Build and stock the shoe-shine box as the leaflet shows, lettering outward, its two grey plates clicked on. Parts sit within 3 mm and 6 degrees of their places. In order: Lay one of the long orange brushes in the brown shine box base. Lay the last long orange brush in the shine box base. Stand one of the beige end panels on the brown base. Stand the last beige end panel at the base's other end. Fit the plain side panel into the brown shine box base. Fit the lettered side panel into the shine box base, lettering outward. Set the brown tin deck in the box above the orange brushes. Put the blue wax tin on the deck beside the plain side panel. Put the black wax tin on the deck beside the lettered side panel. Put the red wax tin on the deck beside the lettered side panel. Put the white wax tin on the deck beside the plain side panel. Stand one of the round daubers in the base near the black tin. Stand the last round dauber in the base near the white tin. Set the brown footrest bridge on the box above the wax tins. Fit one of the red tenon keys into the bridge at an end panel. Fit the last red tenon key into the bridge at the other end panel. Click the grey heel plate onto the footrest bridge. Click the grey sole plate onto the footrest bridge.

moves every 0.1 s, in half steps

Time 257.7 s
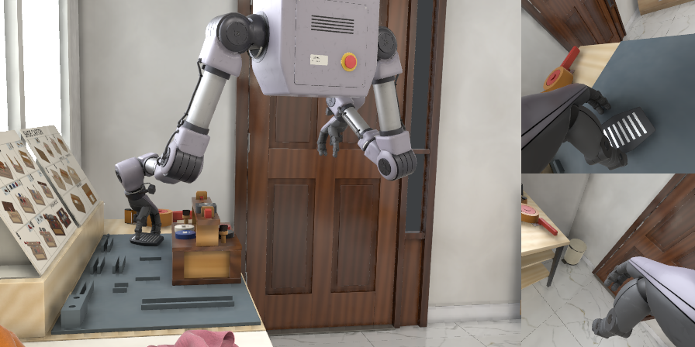C507 R561534727500600500457500590061t515509624i524585625m505584625r489540566l473538559e602534649 L410599669495598483465482408077t515499624i525407625m505407625r489460566l473462559e450532594

hold
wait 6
L499500498502500499500
L498498497506502498500
L497496492510508497500
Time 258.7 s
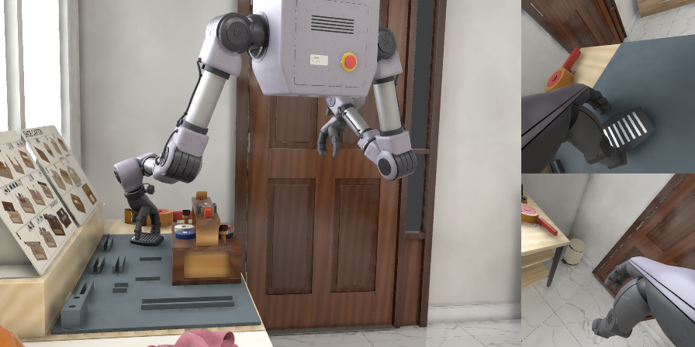C507 R560534727500600500457500590061t515509624i524585625m505584625r489540566l473538559e602534649 L410599669495599486464485408076t515499624i525408625m505408625r489460566l473462559e449532593

L494494489513510494500
L493494488515510493500
L493494491516510495500
L495496494513508494500
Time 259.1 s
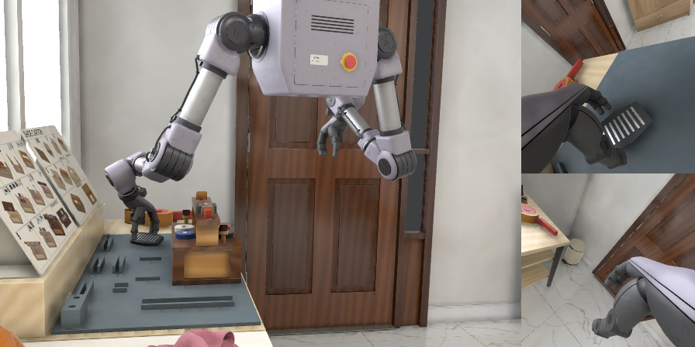C507 R560534727500600500457500590061t515509624i524585625m505584625r489540566l473538559e602534649 L408598667499600497456497410076t515499624i525408625m505408625r489460566l473462559e444530587

L498498494509506495500
hold
hold
hold
hold
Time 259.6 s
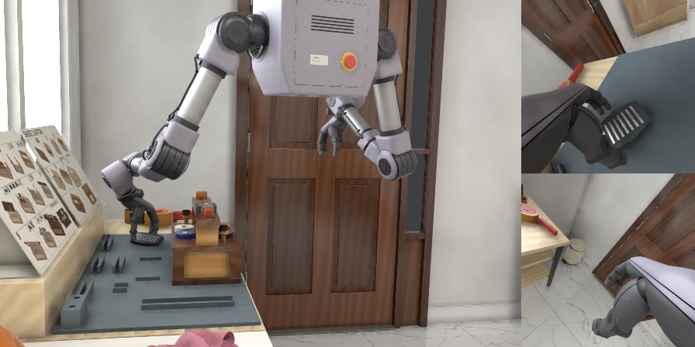C507 R561534727500600500457500590061t515509624i524585625m505584625r489540566l473538559e602534649 L408597666500600500454500411076t515499624i525408625m505408625r489460566l473462559e443529585

hold
L500502500506500498500t500497500i500505500m500504500
L500502497513498494500t500495500i499507500m500505500
L498502491523496490500m500505500
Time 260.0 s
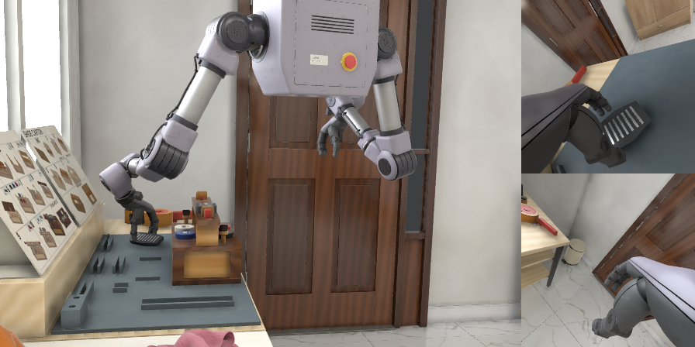C507 R561534727500600500457500590061t515509624i524585625m505584625r489540566l473538559e602534649 L409598667503600507455507411068t515495624i524413625m505412625r489460566l473462559e442528583

L498504491532496485500t500495500m500504500
L498506491532496485500t500495500i500504500m500503500
L498504494527496489500t501481499i499510500m500509499r500500498l500500498
L499506496518496493500t500499500i500500501m500501500r500501500l500500501
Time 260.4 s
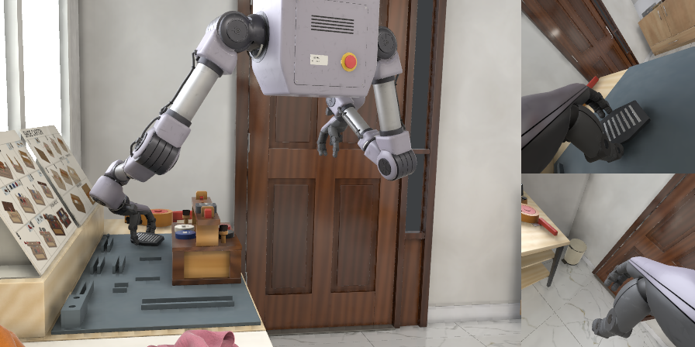C507 R560534727500600500457500590061t515509624i524585625m505584625r489540566l473538559e602534649 L408599666512595527460530413052t515486624i524419625m505419625r489460565l473462558e437524577

L500506497510498497500t500503500i500497500l500500501
L502506499t500507500i500496500m500496501r500500501l500500501
Li500498500
Lt500506500
Lt499507500
Lt499501500i500501500m500502500
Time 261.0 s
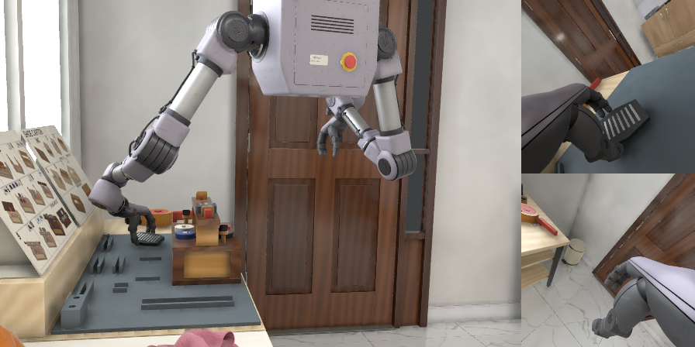C507 R560534727500600500457500590061t515509624i524585625m505584625r489540566l473538559e602534649 L408599666512595530460533414058t516488624i524415626m505415626r489460566l473462560e437524577

Lt499496500i500504500m500505500
Lm500505500
Lt500496500i500504500m500505500
Lt500499500i500500499m500501500
Lt502476496i499511499m500512497r500500498l500500499
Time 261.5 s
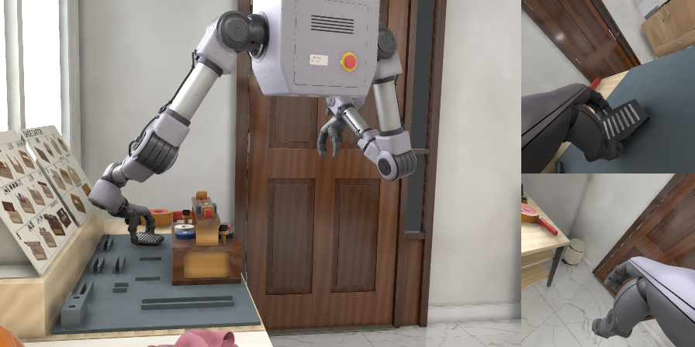C507 R560534727500600500457500590061t515509624i524585625m505584625r489540566l473538559e602534649 L408599665512595530460532414052t515486624i524418625m505419626r489460566l473462560e436524577

Lt504453484i498523496m500523493r500500497l500500497
L502502503t507441470i497532492m500531488r500500497
Li497532492r500500497l500500497
Lt509442468i497535490m500534486r500500497l500500498
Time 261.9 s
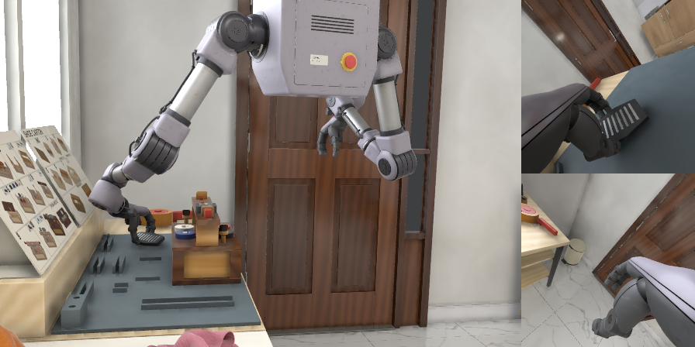C507 R560534727500600500457500590061t515509624i524585625m505584625r489540566l473538559e602534649 L408599666512595530460533414048t513482624i524419625m505419625r489460562l473462556e437524577

Lr500500497l500500498
Lt510442468r500500497l500500498
hold
Lr500499497l500499498
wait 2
Lt511442467r500499499l500499498
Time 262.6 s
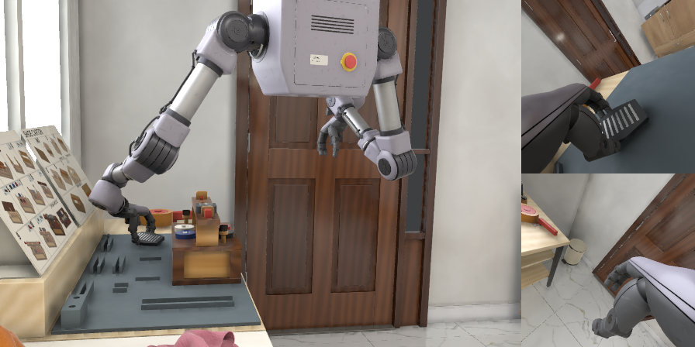C507 R560534727500600500457500590061t515509624i524585625m505584625r489540566l473538559e602534649 L408599666512595530460533414048t513482624i524419625m505420625r488459557l473461553e437524577

L502496499
L502490499
L500480500
L498472501
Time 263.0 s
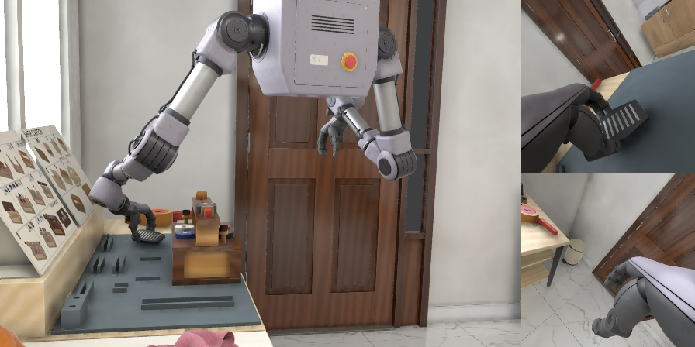C507 R561534727500600500457500590061t515509624i524585625m505584625r489540566l473538559e602534649 L409596666512595530460532414048t513482624i524419625m505420625r488458556l472461551e436524575

L498474501
L500482500
L500490500
hold
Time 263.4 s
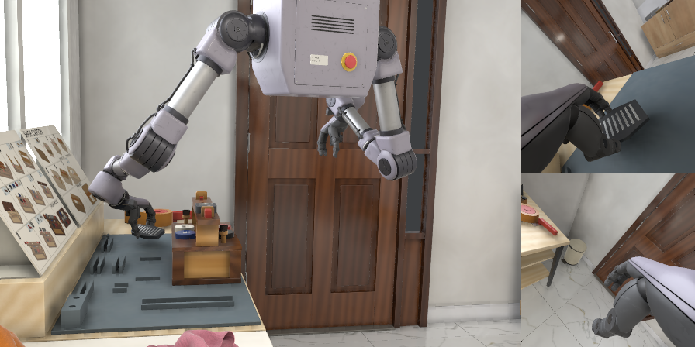C507 R561534727500600500457500590061t515509624i524585625m505584625r489540566l473538559e602534649 L409593665512595530460532414048t513482624i524419625m505420625r488458556l472461551e435522573

hold
hold
Lt503477486i498521492m500518494r500499500l500499500
Lt502487495i498524491m500507501
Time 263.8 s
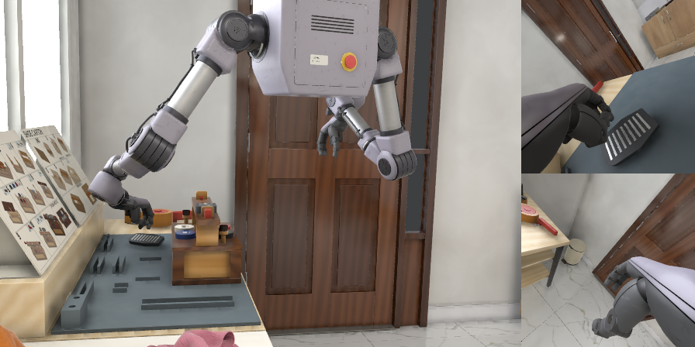C507 R560534727500600500457500590061t515509624i524585625m505584625r489540566l473538559e602534649 L408593665512595530460533414000t520437605i522437622m505454612r488458556l472460551e435522573

Lt495532519i500494503m500482513r500502510l501502509
Lt496529518i500499502m500483512
Lt496523514i500502501m500491508
Lt499503504i500504501
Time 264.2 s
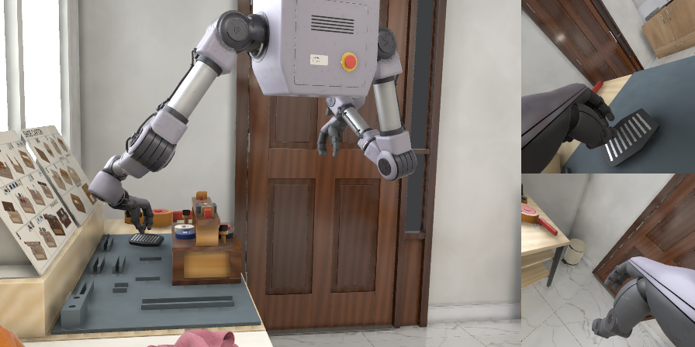C507 R560534727500600500457500590061t515509624i524585625m505584625r489540566l473538559e602534649 L408593665512595530460533414008t515462624i522436626m505442625r489460566l473463560e435522573

Lt500496500i499506500m500505500
Lt500495500i499506500m500505500
Lt500507500i500501500m500496500
Lt500512500i500496500m500491500
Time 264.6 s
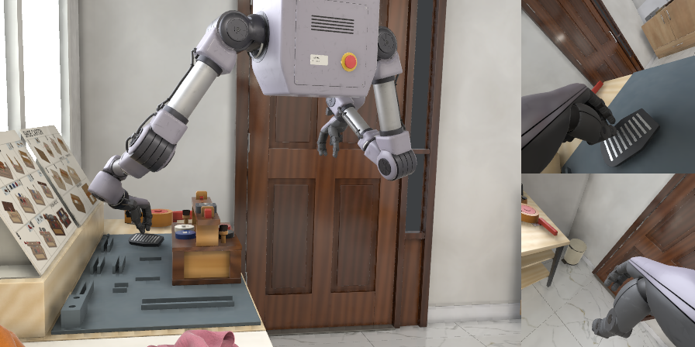C507 R560534727500600500457500590061t515509624i524585625m505584625r489540566l473538559e602534649 L408593665512595530460533414005t515462625i522440626m505443625r489460566l473462560e435522573

L500500497500498500500t500515500i501492500m500487500
Lt500513500i501490500m500488500
L499502496500496500500t500512500i501489500m500489500
L499502496500494500500t500511500i501489500m500489500
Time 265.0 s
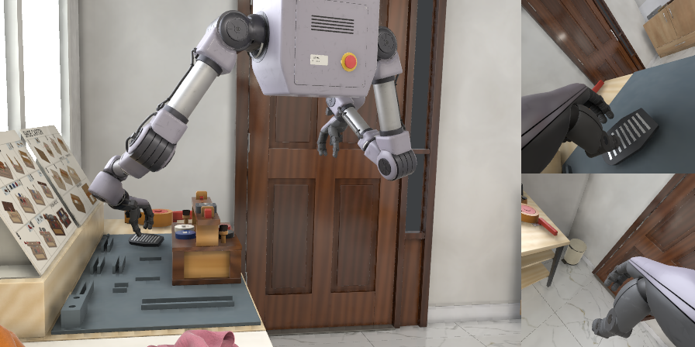C507 R560534727500600500457500590061t515509624i524585625m505584625r489540566l473538559e602534649 L408593665512595530463533413035t515478625i523428626m505428625r489460566l473462560e435522572

L499502493500494500500t500511500i501489500m500489500
L501502492500494500500t500512500i501489500m500489500
L499504493500494500500t500509500i501492500m500492500
L501504492499492498500m500495500
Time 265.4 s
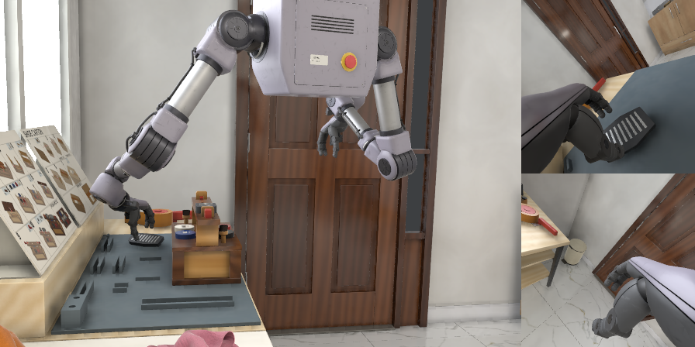C507 R560534727500600500457500590061t515509624i524585625m505584625r489540566l473538559e602534649 L408594663511595531466532412059t515490625i524416626m505416625r489460566l473462560e436521569

L499504493499492498500
L499504493498494501500
L499504496
L500504497500498500500
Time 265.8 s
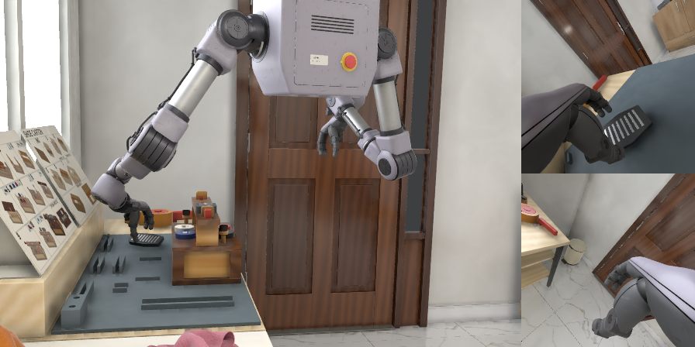C507 R561534727500600500457500590061t515509624i524585625m505584625r489540566l473538559e602534649 L408595662509595530470532410062t515492625i524415626m505414625r489460566l473462560e437521568

L500504497
L502504499
L501506502
L501510504
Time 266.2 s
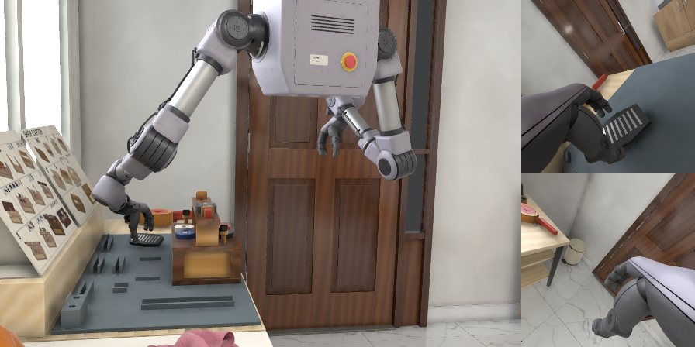C507 R560534727500600500457500590061t515509624i524585625m505584625r489540566l473538559e602534649 L408596662509595530471532410062t515492625i524415626m505414625r489460566l473462560e437522568

L501514504
L501516504
L501514504
L501510504
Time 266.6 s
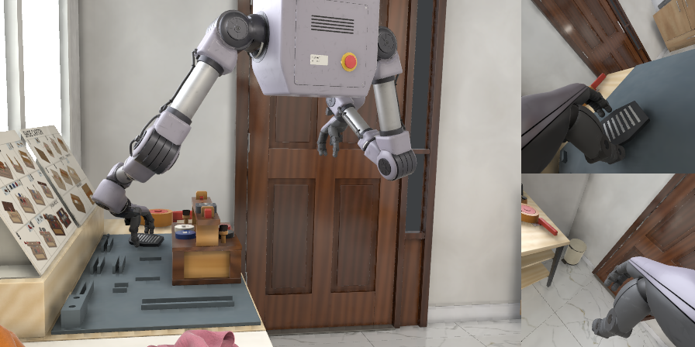C507 R560534727500600500457500590061t515509624i524585625m505584625r489540566l473538559e602534649 L408598663509595530471532410063t516492625i524415626m505414625r489460566l473462560e438523571

Lt499500500
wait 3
Lt498500500
hold
Lt497501500
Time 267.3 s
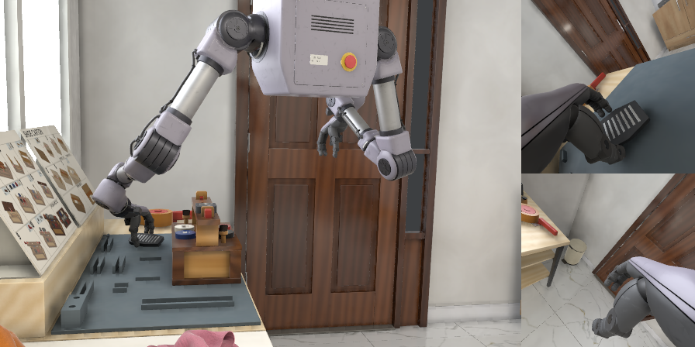C507 R560534727500600500457500590061t515509624i524585625m505584625r489540566l473538559e602534649 L408599663509595529471531410063t516492624i524415626m505414625r489460566l473462560e438523571

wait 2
L500504500t499497500i500502500m500504500
L500502497500500500500t499495500i500503500m500505500
Li500504500m500505500
Lt500495500i500504500m500505500
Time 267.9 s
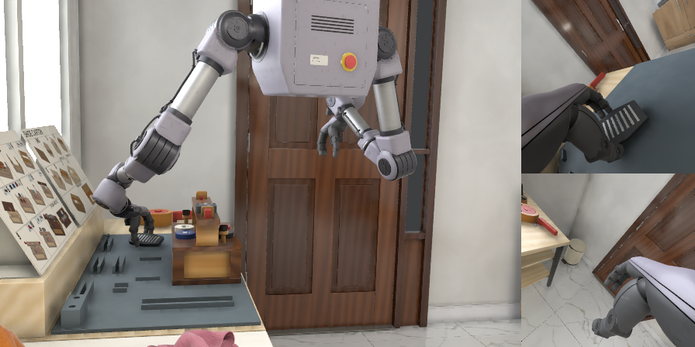C507 R560534727500600500457500590061t515509624i524585625m505584625r489540566l473538559e602534649 L409599662509595529471530409055t515489624i524418626m505419625r489460566l473462560e438523571

Lt500496500i500504500m500505500
Lt500501500i500501500m500505500
Lt500497500i500501500m500501500l500500499
Lt501491499i500503499m500502499r500500498l500500498
L501500502494500502500t501487499i500505499m500504499r500500497l500500497
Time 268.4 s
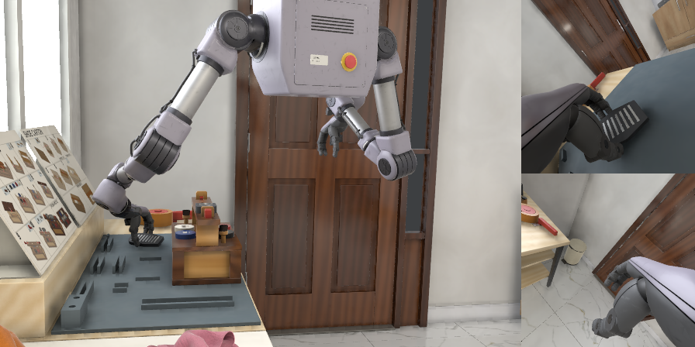C507 R560534727500600500457500590061t515509624i524585625m505584625r489540566l473538559e602534649 L408599662509595529471531409052t515488624i524420626m505421626r489460566l473462559e438523571

L502500506488500504500
L503498510481500505500t500488499i499507500m500507499r500500497l500500498
L503498510477500506500r500500497l500500498
L503500510473500508500l500500498
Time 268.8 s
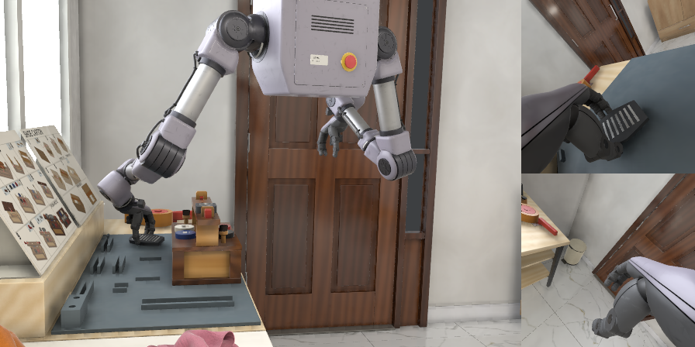C507 R560534727500600500457500590061t515509624i524585625m505584625r489540566l473538559e602534649 L409599664505599514469515406051t515487624i523420626m505422626r489460561l473462555e441526574

L503500510472500510500r500500497l500500498
L503502510473500508500
L502502509479500506500t501488499r500499497l500499498
hold
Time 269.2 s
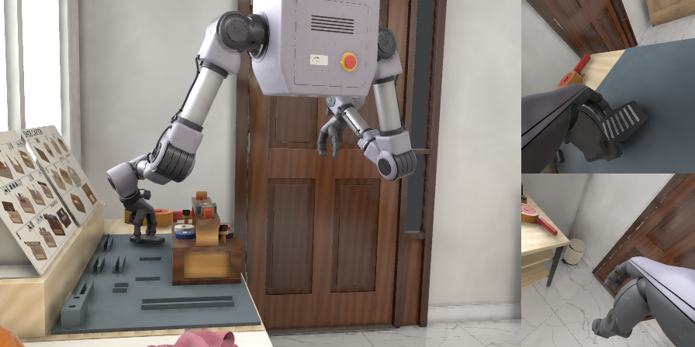C507 R561534727500600500457500590061t515509624i524585625m505584625r489540566l473538559e602534649 L409599665499600497469497405051t514487624i523420626m505422626r488459558l473462553e446530581

L500504500
L500508497503500500500r500499499l500499498
L500510497504498499500
L500512497
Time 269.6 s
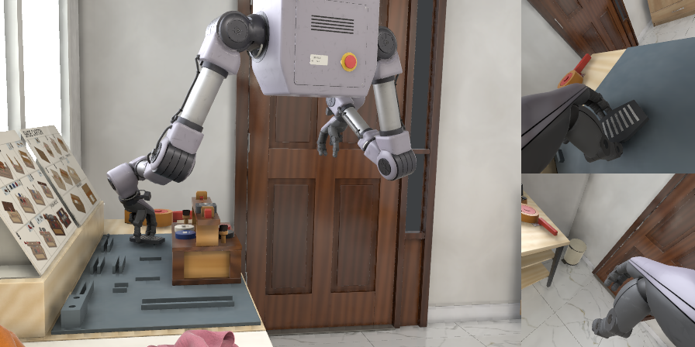C507 R560534727500600500457500590061t515509624i524585625m505584625r489540566l473538559e602534649 L409599665500600499470499405051t514487624i523421626m505422625r488458556l472461551e446530581

L500510497502500499500
hold
L502508496
hold
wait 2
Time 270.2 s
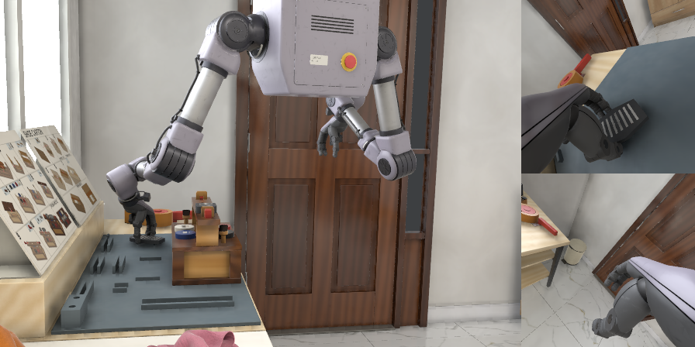C507 R560534727500600500457500590061t515509624i524585625m505584625r489540566l473538559e602534649 L409600665500600499470499405050t514487624i523421626m505422625r488458556l472461551e446530581

L502496496t502481497i499509499m500509498r500499500l500499500
L502482496t503473495i499513498m500512497
L503456498500506500500m500513497
L504430499500514500500t503472494i499515497m500514496
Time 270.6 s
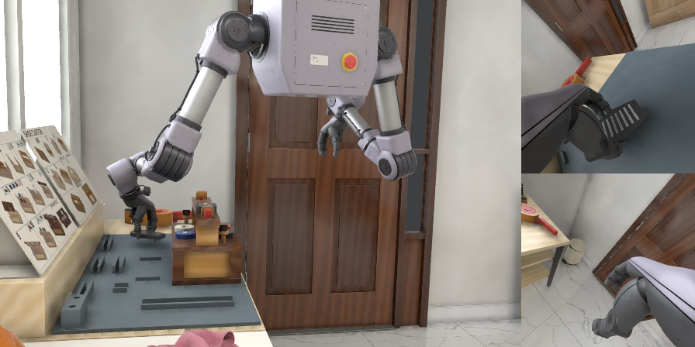C507 R561534727500600500457500590061t515509624i524585625m505584625r489540566l473538559e602534649 L410593664500600499467499406049t515486624i523421626m505422625r488457556l472460551e445529579

L506412495502526499500r500500499
L513402490502538499500i499514498
L517396489502546499500
L517398489500548497500
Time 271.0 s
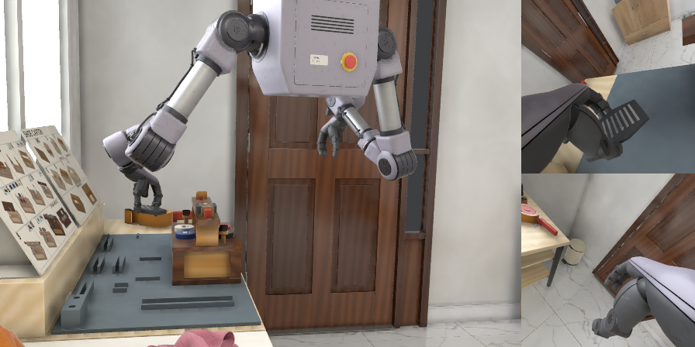C507 R560534727500600500457500590061t515509624i524585625m505584625r489540566l473538559e602534649 L413572662499600500441500419049t515486624i523421626m505422625r488457556l472460551e435522573

L517396489499552496500
L518398488499554498500
L517408489499550498500
L514428489499540496500
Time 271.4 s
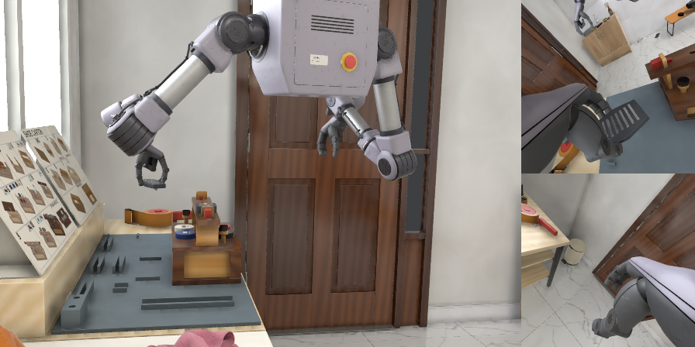C507 R561534727500600500457500590061t515509624i524585625m505584625r489540566l473538559e602534649 L417552660500600500416500446049t515486624i523421626m505422625r488457555l472460551e423513574

L511448494500530497500
L505468496499518498500
L504484499499508498500
hold
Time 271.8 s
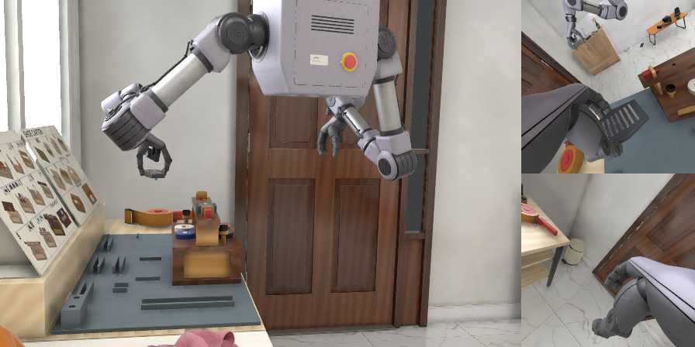C507 R561534727500600500457500590061t515509624i524585625m505584625r489540566l473538559e602534649 L418546659500600499410500456049t515486624i523421626m505422625r488457555l472460551e419510576

L500500500
hold
hold
B494500497
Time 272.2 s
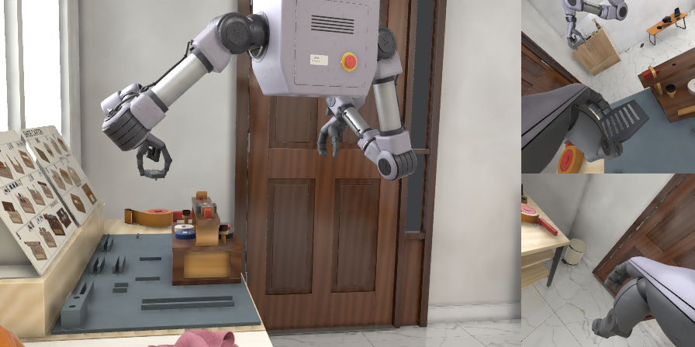C507 R561534727500600500457500590061t515509624i524585625m505584625r489540566l473538559e602534649 L418546659501600499410500456049t515486624i523421626m505422625r488457555l472460551e419510576

B484499492
B472499485
B461499480
B452499476
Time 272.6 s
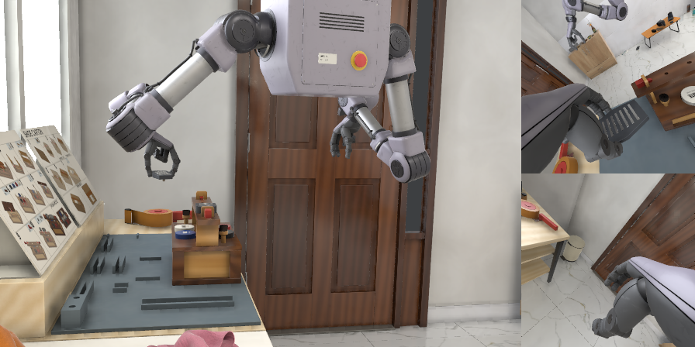C507 R570534717500600500460500592061t515509624i524585625m505584625r489540566l473538559e608534636 L425546654501600499408500460049t515486624i523421626m505422625r488457555l472460551e423510571

B445499472
B439500469
B435500467
B434499466
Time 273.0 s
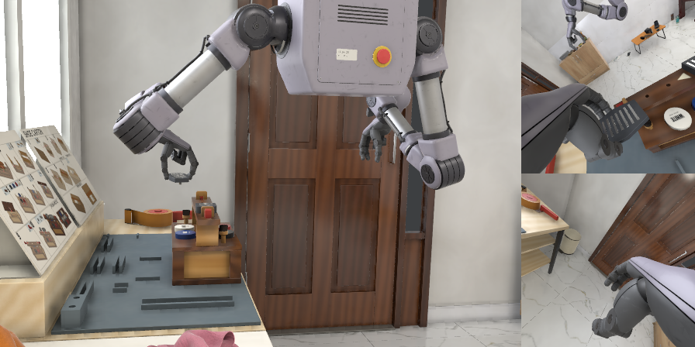C507 R593534685500600500470500595061t515509624i524585625m505584625r489540566l473538559e621534606 L442546638501600499405500470049t515486624i523421626m505422625r488457555l472460551e431510558

B435499466
B440499469
B446499472
B452500475
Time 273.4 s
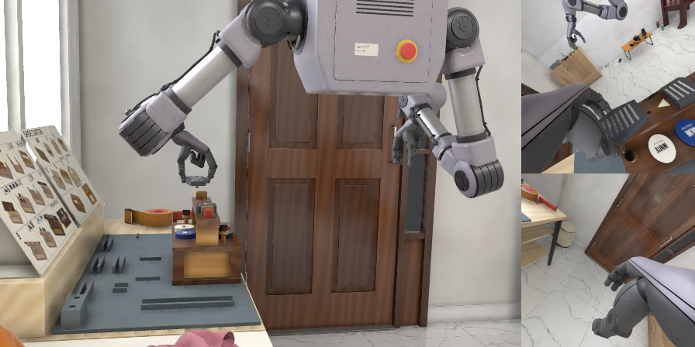C507 R612534656500600500479500598061t515509624i524585625m505584625r489540566l473538559e632534573 L457546623500600499402500479049t515486624i523421626m505422625r488457555l472460551e438510544

B462500480
B472499486
B483499491
hold
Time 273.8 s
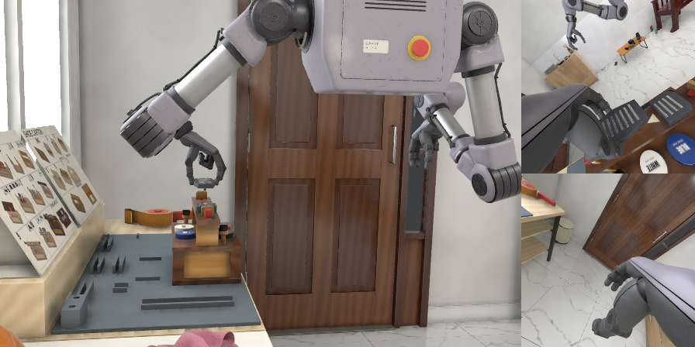C507 R618534643500600500483500599061t515509624i524585625m505584625r489540566l473538559e636534557 L462546616501600499402500482049t515486624i523421626m505422625r488457555l472460551e441510536

hold
hold
hold
hold
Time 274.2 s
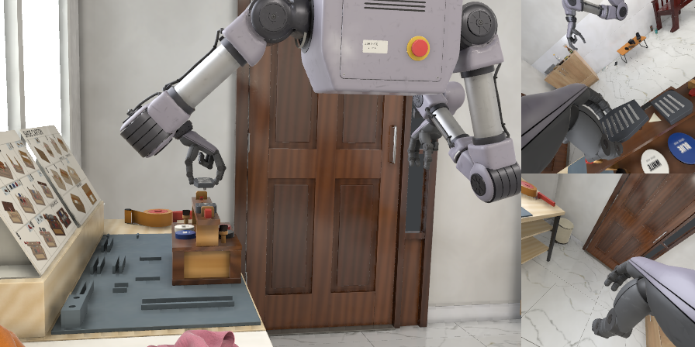C507 R618534643500600500483500599061t515509624i524585625m505584625r489540566l473538559e636534557 L462546616500600499402500482049t515486624i523421626m505422625r488457555l472460551e440510537

hold
hold
L500506500
L499516498
L500528497
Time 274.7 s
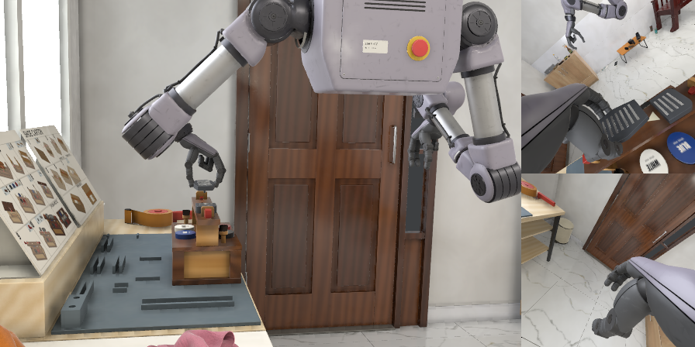C507 R618534643500600500483500599061t515509624i524585625m505584625r489540566l473538559e636534557 L462549616501600499402500482049t515486624i523421626m505422625r488457555l472460551e441511536

L500536497
L499532498
L500520500
L500510500
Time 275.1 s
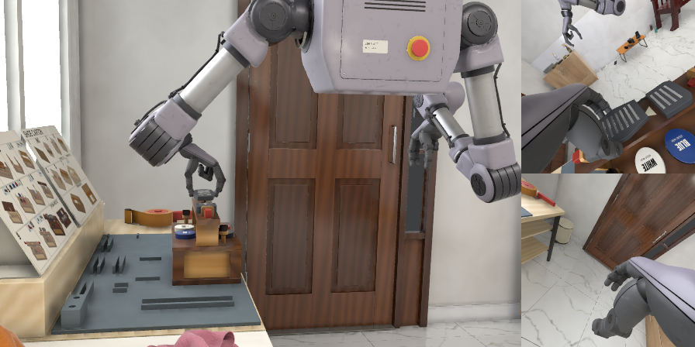C507 R618534643500600500483500599061t515509624i524585625m505584625r489540566l473538559e636534557 L462555616501600499402501482049t515486624i523421626m505422625r488457555l472460551e445515536

hold
hold
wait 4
L498500501499500498500
L497502502495500497500
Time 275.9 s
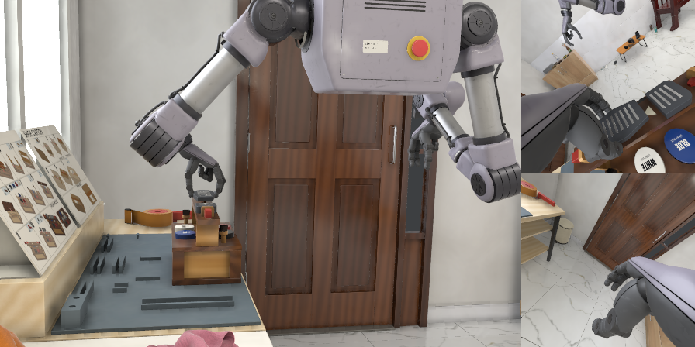C507 R618534643500600500483500599061t515509624i524585625m505584625r489540566l473538559e636534557 L462555616501600499402500482049t515486624i523421626m505422625r488457555l472460551e445515536

L497506502
L498508504496502498500
L498508501
L498506501
